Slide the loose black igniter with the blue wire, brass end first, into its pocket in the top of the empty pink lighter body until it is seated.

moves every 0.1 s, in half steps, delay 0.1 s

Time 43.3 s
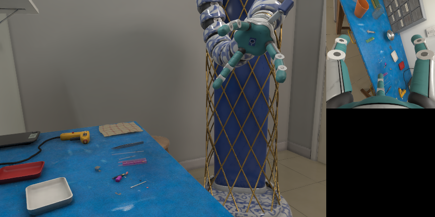C512 R540504376448555435415471544142t500418647i571541647m429541647e574495481

R502498502
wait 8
Rt500501500i499500500m501500500
R494496503504494504500t500512500i490494500m510494500
R482496504509488509500
R465492507515480515500t500510499i491495499m509495499
R453492510520474520500t500507499i491495499m509495499
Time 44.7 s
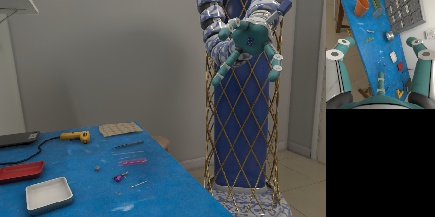C512 R538504376449556434414467539125t500429647i561535647m439535647e572495481

R449490511524470522500t500506500i490495500m510495500
R447490513526468525500t500505500i490494500m510494500
R445488513526466525500t500506500i489494500m511494500
R446488515528466525500t500507500i490494500m510494500
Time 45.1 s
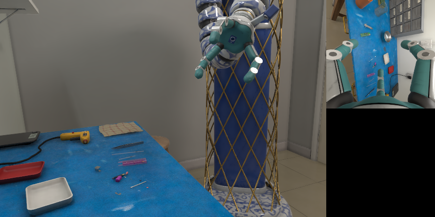C512 R529503378453558434414452519103t500437647i550529647m450529647e562495482

R444488515528466523500t500508500i490494499m510494499
R446490515528468523500t500509500i490494495m510494495
R446490515528468521500t500509500i490494491m510494491
R446490515528468523500t500509500i488493488m512493488
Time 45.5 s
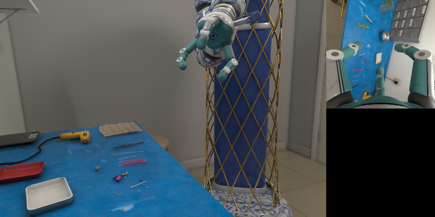C512 R518501380458563435422438490071t500449646i535520642m465520642e547492482

R446490517528468521500t500512495i490494491m510494491
R446490517528466521500t500512492i490494495m510494495
R448488519528466521500t500512489i491495498m509495498
R450488517528466521500t500512490i489494499m511494499
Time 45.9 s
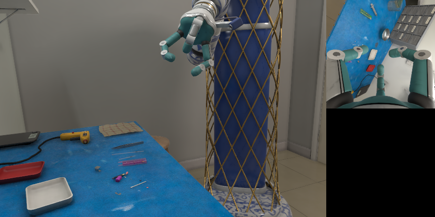C512 R509500383462569438434433465042t500464638i522513633m478513633e535487482

R450488519530468521500t500509494i495497500m505497500
R448488521530468519500t500507498i496497500m504497500
R450488521530468519500t500505500i497498500m503498500
R448488521530468519500t500504500
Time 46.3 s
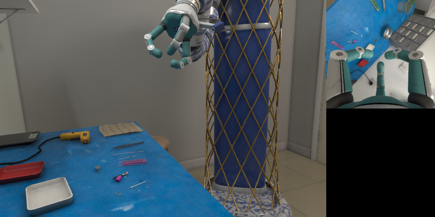C512 R501499386465574443449434445026t500474633i516509633m484509633e526483481

R450490521530468519500t500507500
R450490521531468517500t500506500
R450488521531468517500t500506500
R452488522531466517500t500501499i498499499m502499499
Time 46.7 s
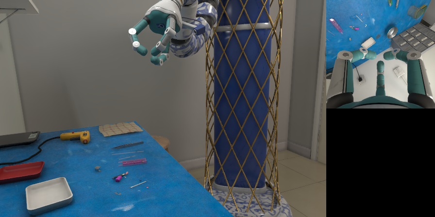C512 R492497389467580450468440426018t500481633i514508633m486508633e516477481

R451490526533468517500t500503497i494497496m506497496e442448495
R451492526533468517500t500501500i500501500m499500500e438440500
R451490526533468517500m498501501
R453486526531466517500
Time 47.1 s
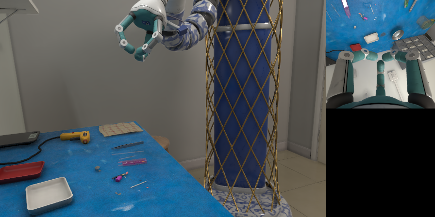C512 R482496394467586460492455411014t500484632i512507632m487507632e505466480

R453486526533466515500
R455488526531468515500
R462490523527474513500
R472492519521480510500i501500500
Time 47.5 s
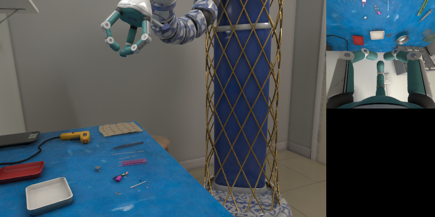C512 R475495398467589468511470405016t500484633i513508632m486508632e501461479

R485494513514488505500
R495496508e493464507
hold
hold
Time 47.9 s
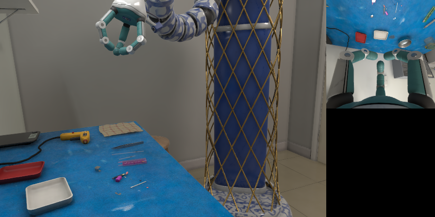C512 R472495400466590473519478404016t500484633i514508632m486508632e499457479

hold
R504496500
hold
R504500500
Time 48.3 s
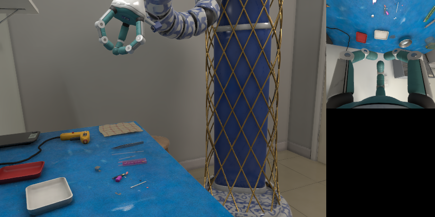C512 R472494400466590473518478404016t500484633i514508632m486508632e498454480

R502508502
R502518502e502520498
R502530502e502534498
R504542502e502548498
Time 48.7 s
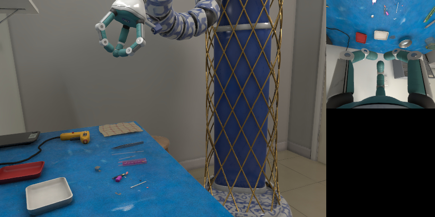C512 R472497400466590473518478404016t500484633i514508632m486508632e499457480

R502550502e500556498
R502560502e500566498
R502570502e502572500
R502576502e504574500
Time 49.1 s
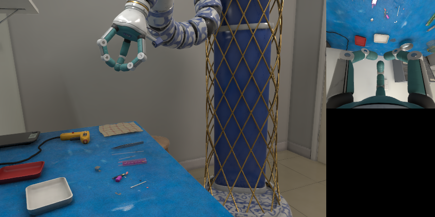C512 R472506400466590473518478404016t500484633i514508632m486508632e498464480

R504570500e502568500
R504560500e502564498
R502554502e500560498
R502558502e502560498
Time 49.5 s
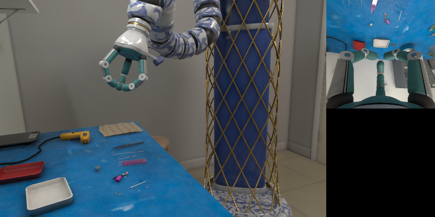C512 R472518400466590473518478404016t500484633i514508632m486508632e499476480

R502558502e500560500
R504558502e502560498
R502554502e500560498
R502554502e500558498
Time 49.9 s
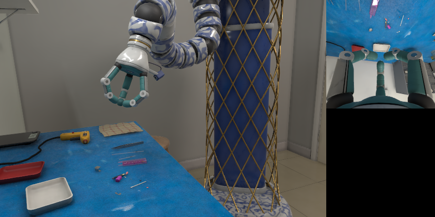C512 R472528400466590473518478404016t500484633i514508632m486508632e499486480

R502556500e500560498
R502558500e502560498
R504556500e502560498
R502556502e500560500
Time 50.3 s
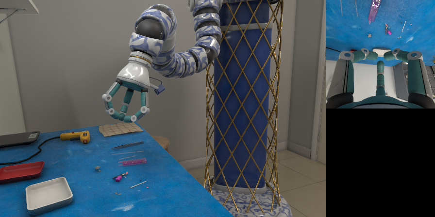C512 R472539400466590473518478404016t500484633i514508632m486508632e499498480

R502554502e500560500
R502556502e500560500
R502552502e500556498
R504544502e500552498
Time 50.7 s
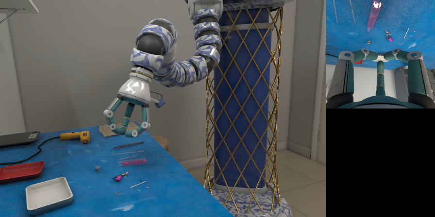C512 R472548400466590473518478404016t500484633i514508632m486508632e499506480

R502534502
R502520500e500528496
hold
hold
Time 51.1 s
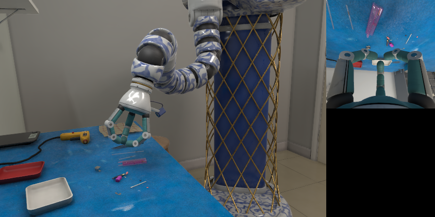C512 R472553400466590473518478404016t500484633i514508632m486508632e498513480

R502498502
Re500500500
hold
hold
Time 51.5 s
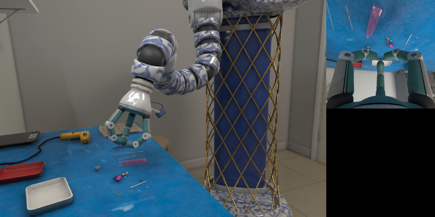C512 R472553400466590473518478404016t500484633i514508632m486508632e498514480

R501514490500498500500
R496526480500496500500
R491546463500492500500
R486560455500492502500
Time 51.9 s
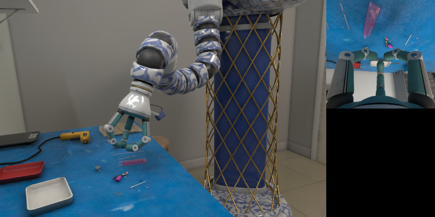C512 R471557397467590472520478404016t500484633i514508632m486508632e500515478

R488558455500492502500
R489546463500494502500
R494524477
R499510490
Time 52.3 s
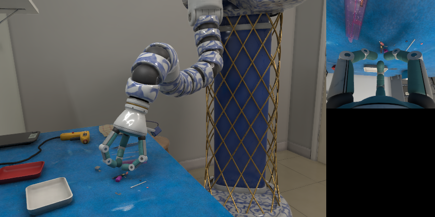C512 R469566390468590472524479405016t500484633i514508632m486508632e504518474

hold
hold
hold
hold
hold
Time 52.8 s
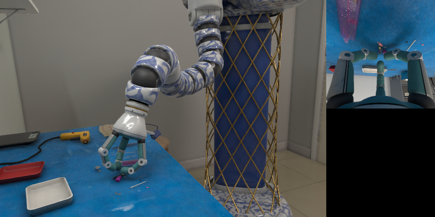C512 R469567389467590471524478405016t500484633i514508632m486508632e505519473

R502496502
R502494502
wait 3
R502504502
R502510504500502500500
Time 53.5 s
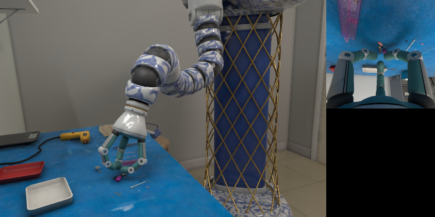C512 R469566390467590471524478405016t500484633i514508632m486508632e505519473

R502516504
R504516502
R504512502
R504508500
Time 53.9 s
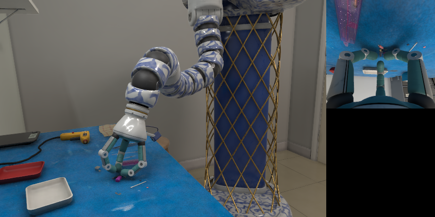C512 R469569390467590472523478405016t500484633i514508632m486508632e505520473

R502504500
hold
hold
hold
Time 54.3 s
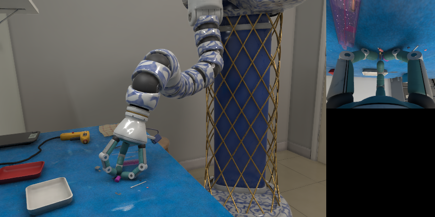C512 R469570390467590472523479405016t500484633i514508632m486508632e505521473

hold
R502500502
hold
hold
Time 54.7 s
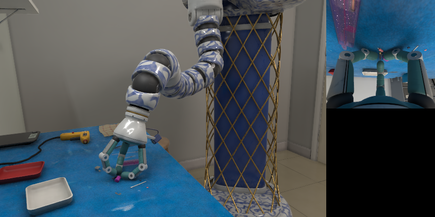C512 R469570390467590472523479405016t500484633i514508632m486508632e505521473

hold
hold
hold
Ri500499501
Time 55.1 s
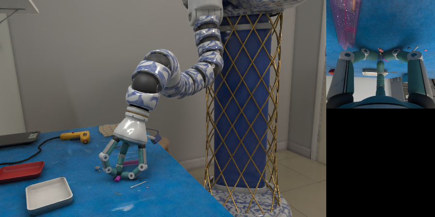C512 R469570390467590472523479405016t500484632i514508632m486508632e505521473

Rt500504501i497497501m504498501
Rm504498500
Rt500505500i496497500m504498500
Rt500505500i496497500m505497500
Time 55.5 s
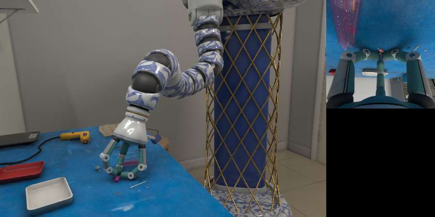C512 R469570390467590472523479405010t500487633i511507633m489506633e505521473

Rt500500499i500499500
Rt500499499i500499499m504498500
Rt500502499i498498498m501500499
Rt500504499i497497498m502499498
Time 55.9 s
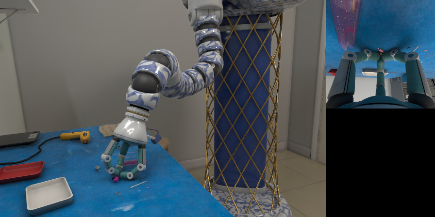C512 R469570390467590471523478405005t500488633i510507633m493504633e505521473

R502498500
hold
hold
hold
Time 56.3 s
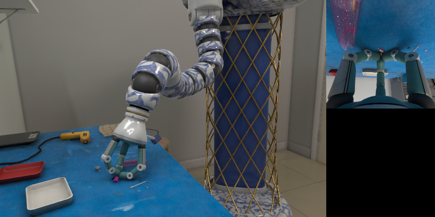C512 R469570390467590472523479405004t500489633i510508633m495503632e505521473

R502498500
R502492500
R502486500
R502480500
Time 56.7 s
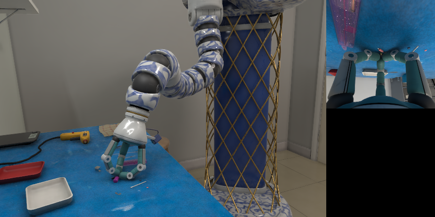C512 R469570390467590472523479405004t500489633i510508633m495503632e505521473

R502476502
R500476502
R500478502
hold
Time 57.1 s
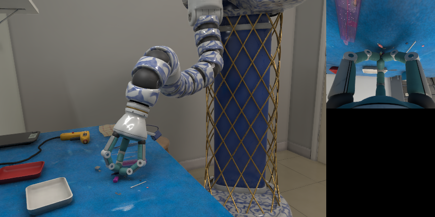C512 R469567390467590471523478405004t500489633i510508633m495503632e505520473

hold
R502496502
hold
hold
R495484514506500505500
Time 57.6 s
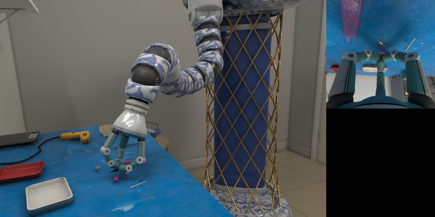C512 R469566390467590471523478405004t500489633i510508633m495503632e505519473

R485472527513502509500
R473466548523502516500t500503498i498495498
R464472561530502521500
R457480572536502523500
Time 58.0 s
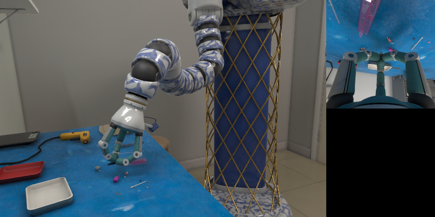C512 R466562395462590479524487404004t500489633i510508633m495503632e505516472

R455488576540502524500e528496485
R455494576540502524500e528508483
R455502578540504526500e534514483
R457508576540504526500
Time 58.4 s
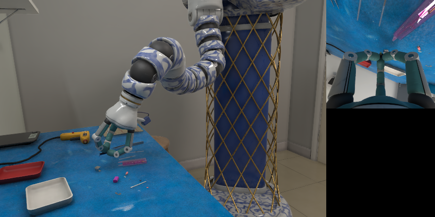C512 R456561410448586501523515404004t500489633i510507634m495503631e509516471

R459514574540502526500
R464522565534502521500
R471530552526502519500
R485524531517500512500
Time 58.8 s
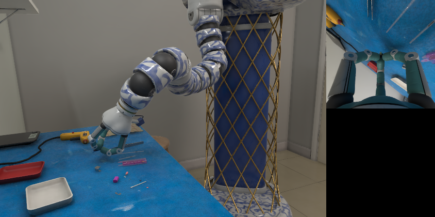C512 R449564421438577518518536409004t500489633i510507634m495503631e514520470

R495512516
hold
Ri498496498
Rt500501500i499499500
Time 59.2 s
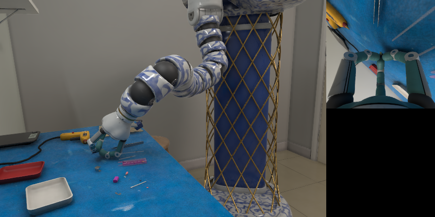C512 R448566423436574520518540410004t500489633i510507634m495503631e515521470

Rt500499500i501501500m499501500
Rt500496500i503502500m497502500
Rt500494500i505503500m495503500
Ri503501500m493504501
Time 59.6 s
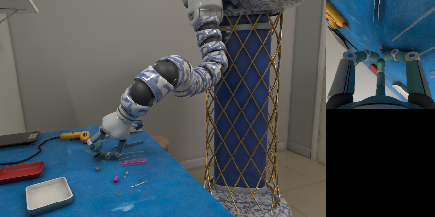C512 R448566423436574521518540410008t500487633i512508634m493504631e516521470

Rt500498499i501500499m494503501
Ri501499499
hold
hold
hold
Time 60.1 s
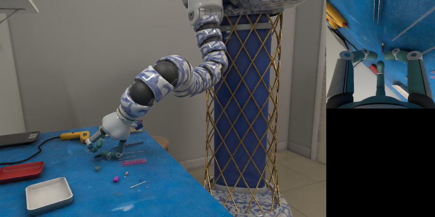C512 R448566423436574521518540410016t500484633i514508633m487508632e516521470

hold
R502498502498502500500
R500496500494504497500
R498492500490510495500
R494488499483516492500
R492486499477520490500
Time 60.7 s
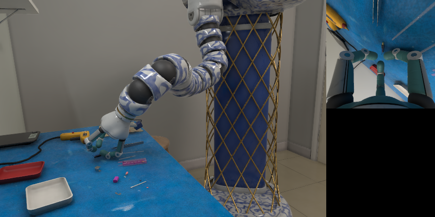C512 R448565423438576520515537408016t500484633i514508633m487508632e515521470

R490484499471522487500
R488484499471524485500
R490484499469524485500
R490482499471524485500
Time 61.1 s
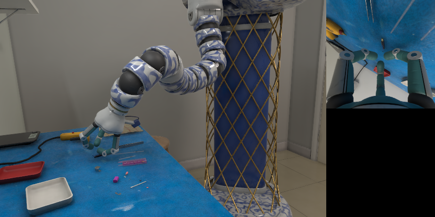C512 R446563423446583515505521402017t500484633i514508633m486508632e508517472

R490482499469524485500
R488484501471524485500
R488484501469524485500
R488484501471524485500
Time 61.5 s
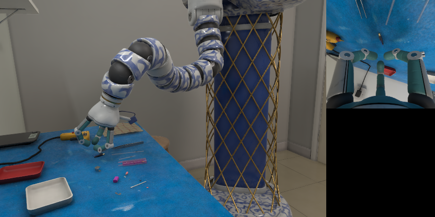C512 R444561422456590506490502401017t500484633i514508633m486508632e498513477

R490482499469524485500e443494531
R490484499471524485500
R490486501475520488500
R492488503481516490500
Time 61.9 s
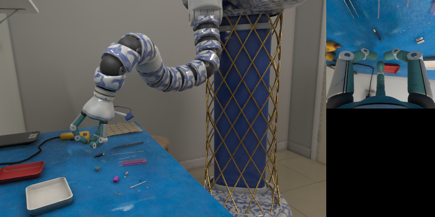C512 R442559421463593498477489403017t500484633i514508633m486508632e491512481

hold
R502496500494504497500
R502498500
hold
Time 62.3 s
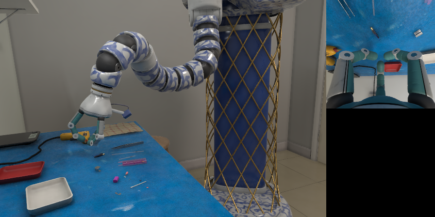C512 R442558421466594494471483406017t500484633i514508633m486508632e487511485

hold
R504500504498494500500
R505504507498488502500
R509510509498478504500
R513514511497470506500
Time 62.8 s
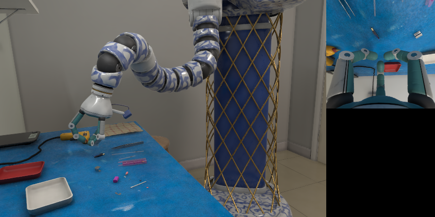C512 R442559422466594491475482405017t500484633i514508633m486508632e486512486

R515516511497466506500
R517516514497464506500
R517518514495464506500
R517518512495464506500
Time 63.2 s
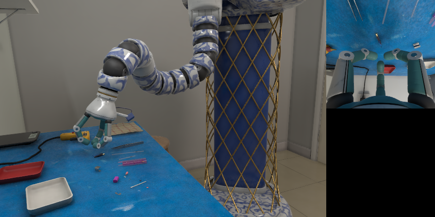C512 R444562424465592483497480402017t500484633i514508633m486508632e482517497

R517516512495462506500
R515518513497464506500
R513516513498470504500
R511510509498476504500
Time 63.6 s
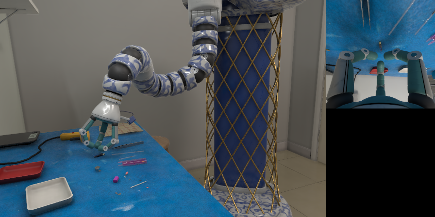C512 R447565425466590474518479404017t500484633i514508633m486508632e480521506

hold
hold
hold
hold
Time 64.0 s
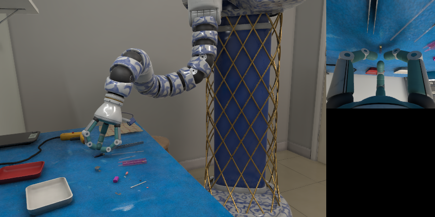C512 R447566426467590471524478405017t500484633i514508633m486508632e479522508

R500506500500502500500
R498512500500504500500
R498516500
R500516500
R502512500
